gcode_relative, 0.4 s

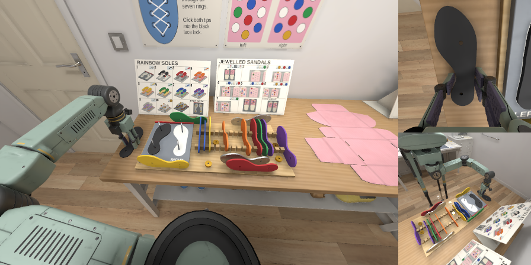R 632 348 18, 0 0 -100, -9 -100 0, 42. Base. Head 3 45. Camera 237 4 496, 71 4 -71, 5 -100 0

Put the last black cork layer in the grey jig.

G91 G1 X-0.1 Y-0.2 Z33.0 A0.0 B0.0 C0.0 S33.2
